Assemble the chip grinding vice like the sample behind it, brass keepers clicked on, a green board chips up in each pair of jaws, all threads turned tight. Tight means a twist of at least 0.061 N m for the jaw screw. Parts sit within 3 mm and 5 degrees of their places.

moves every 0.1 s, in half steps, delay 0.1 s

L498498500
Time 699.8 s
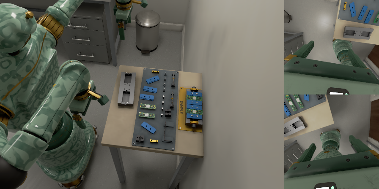C556 R451682354500600499480499402110e421635289 L480681464500600500479500402110e438651518

R498492500 L498492500e496488500
R496478500e494482502 L496478500e490470499
R494460502500500498500e490468503 L496460500500500498500e488456499
R496450502e487456507 L496450502e490450497
R498448500e485452507 L498450502e490448495
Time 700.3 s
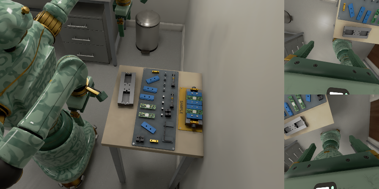C556 R451674354501600499480500402110e419628290 L480673465501600500479500402110e436642518

R500456500e487458507 L500456500e492450495
R500466498e492464505 L502464498e494458496
R502474498e494468504 L502474500e496462498
R502488500500500500500e498480502 L500488500e498476498
L500498500500500500500
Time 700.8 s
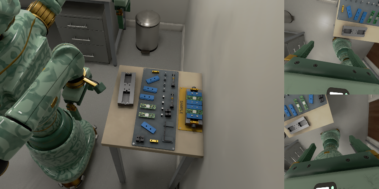C556 R451666354500600500479500402110e417619291 L480665464501600500479500402110e434631517

L502502500
hold
R498498500
R496498498500500500500 L496498500
R489498487 L488508499
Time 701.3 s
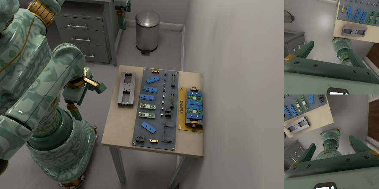C556 R451666354500600499479500402110e417619291 L480665464500600500479500402110e434631517

R478498472 L476520498
R460498449 L458534497
R445498429 L440548495
R440498425 L426558494
R445498431 L422564494500500502500
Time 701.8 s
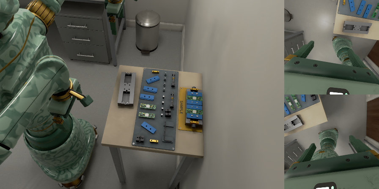C556 R440666339501600500479500402110e403622278 L468677464501600500479500402110e429638523

R460498449 L430562496
R476498468 L442552495
R489500485 L458534497
L474520498
R498498500 L488510499
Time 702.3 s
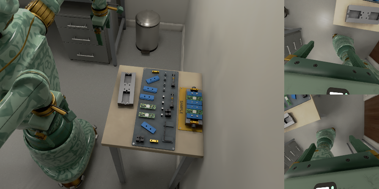C556 R434666332500600500480500402110e395624273 L454689463500600500480500402110e423646527

hold
hold
hold
B501499500
B505496502
B510492505
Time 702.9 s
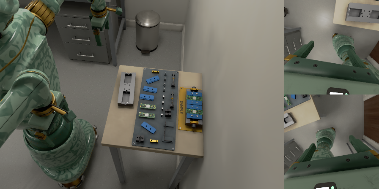C556 R435666331500600499480499402110e396624272 L454690462500600500480500402110e423646527

B515487507
B520483508
B523481510
R500500498 B526479511
B526479511
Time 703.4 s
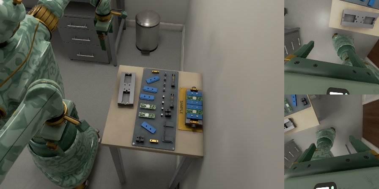C556 R446666322500600500483500401110e409624262 L461690454500600500483500401110e428646518

B526479511
B524480510
B521483509
B517487507
B512490505
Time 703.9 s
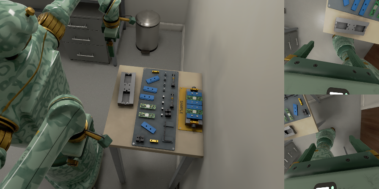C556 R460666313500600500487500401110e425624252 L470690445500600500487500401110e434646508

B506494503
L496498501
hold
hold
hold
